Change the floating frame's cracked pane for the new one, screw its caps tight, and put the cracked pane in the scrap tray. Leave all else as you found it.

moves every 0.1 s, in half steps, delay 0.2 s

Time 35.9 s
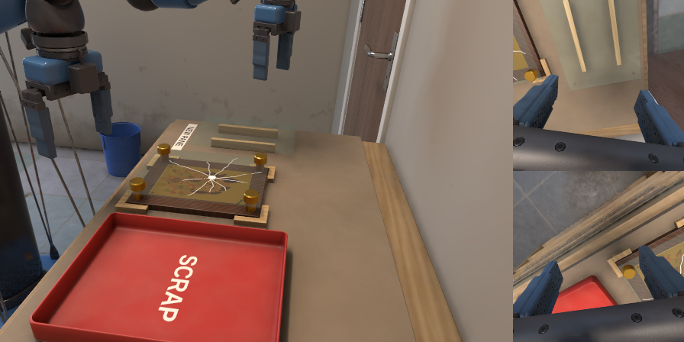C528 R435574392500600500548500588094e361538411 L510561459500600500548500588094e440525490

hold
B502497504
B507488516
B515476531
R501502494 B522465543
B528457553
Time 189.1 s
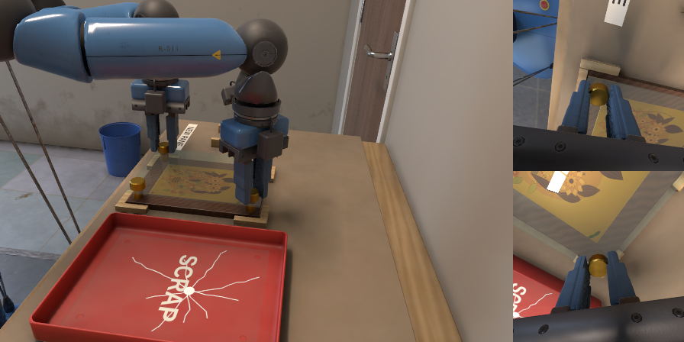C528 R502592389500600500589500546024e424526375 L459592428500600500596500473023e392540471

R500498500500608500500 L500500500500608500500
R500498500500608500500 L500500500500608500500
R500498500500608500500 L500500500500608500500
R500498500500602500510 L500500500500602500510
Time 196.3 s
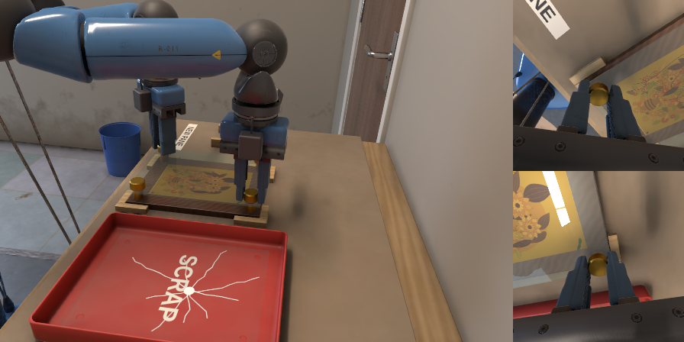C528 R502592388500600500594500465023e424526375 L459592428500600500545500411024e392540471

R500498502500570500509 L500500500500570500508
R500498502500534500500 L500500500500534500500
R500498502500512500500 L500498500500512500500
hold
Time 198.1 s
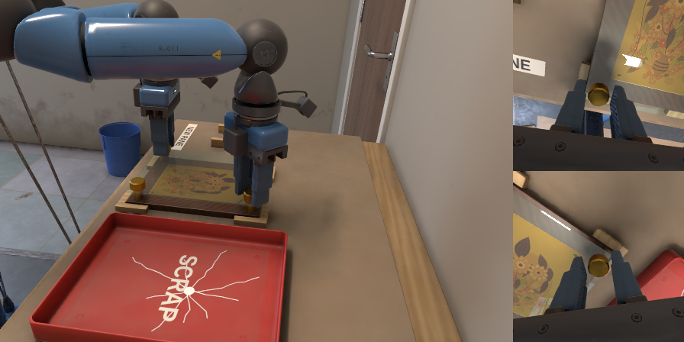C528 R502592389500600500572500431032e424526375 L459592428500600500506500400032e392540471

R498500500500394500500 L500500500500394500500
R500500500500392500500 L500498500500392500500
R500498500500392500500 L500498500500392500500
R500498498500392500500 L500500500500392500500
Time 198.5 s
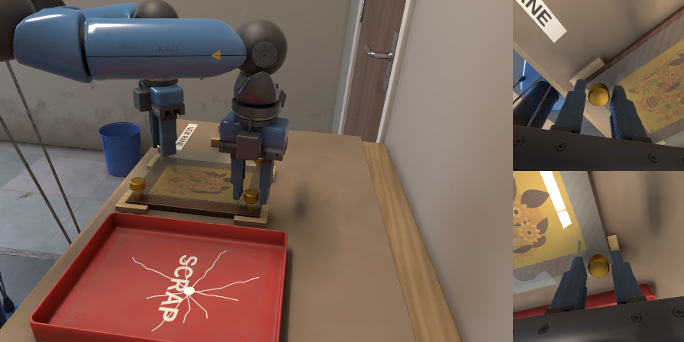C528 R502592389500600500600500499032e424526375 L459592428500600500573500432032e392540471

R500500498500392500500 L500500500500392500500
R500500500500392502500 L500500500500392500500
R498500500500392502500 L500500500500392500500
R500500500500392500500 L500500500500392500500
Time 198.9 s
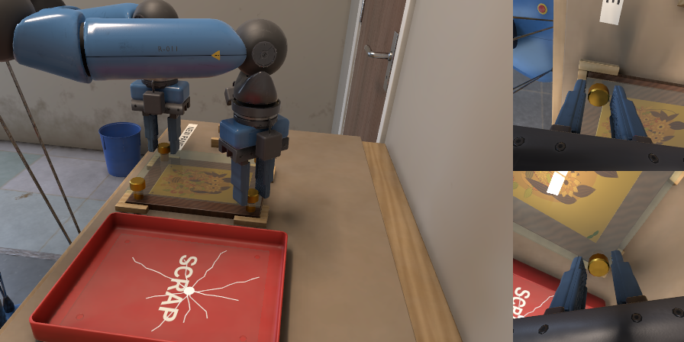C528 R502592388500600500568500574032e424526375 L459592428500600500600500508032e392540471

R500500500500392498500 L498498500500392500500
R500498500500392500500 L498498500500392500500
R498498500500392500500 L500500500500392500500
R500500500500392500500 L500500500498392500500
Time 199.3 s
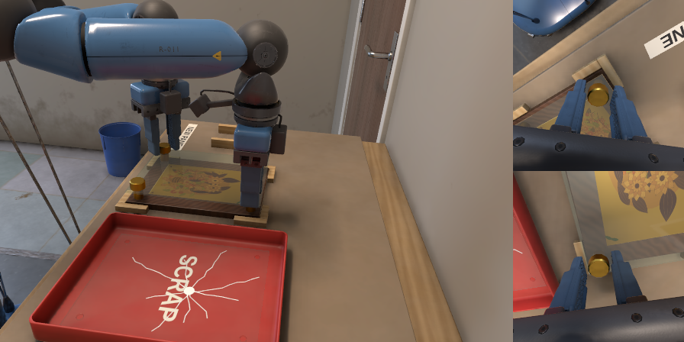C528 R502592388500600500491500600032e424526375 L459592428500600500561500579032e392540471

R500500500500392500500 L500500500498392500500
R500498500500392500500 L500500500500392500500
R500500500500392500500 L500500500500392500500
R500500500500392500500 L498500500500392500500
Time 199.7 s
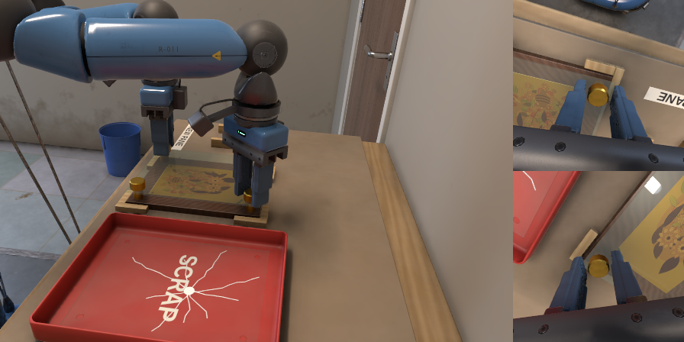C528 R502592388500600500420500560032e424526375 L459592428500600500482500598032e392540471

R500498500500392498500 L498500500500392500500
R500498500500392498500 L500498500500392500500
R498500500500392500500 L500498500500392500500
R500500500500392500500 L500500500500392500500
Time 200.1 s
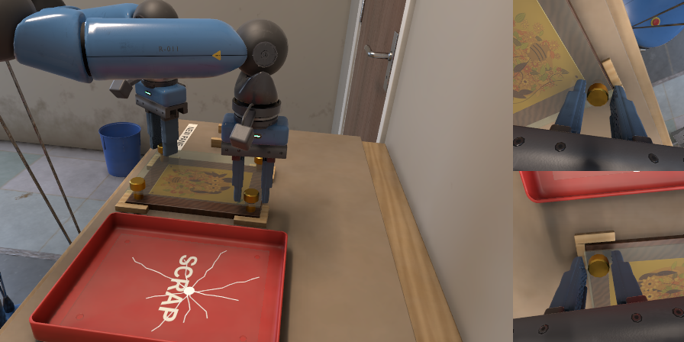C528 R502592388500600500402500481032e423526375 L459592428500600500415500553032e392540471

R500500500500392500500 L500500500500392500500
R500500500500398500483 L500500500500398500483
R500500500500432500500 L500500500500430500500
R500500500500466500500 L500498500500466500500
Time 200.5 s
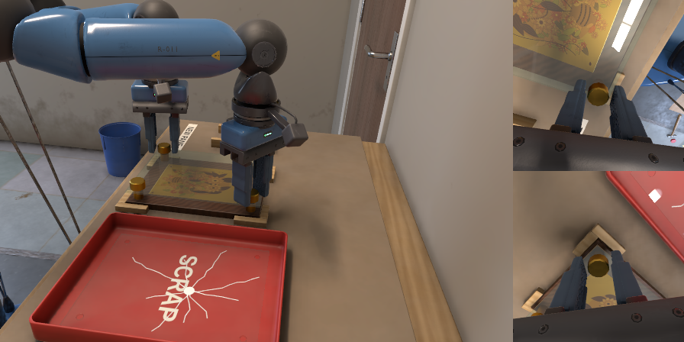C528 R502592389500600500448500415032e423526375 L459592428500600500404500473032e392540471

L500498500500488500500
hold
hold
hold
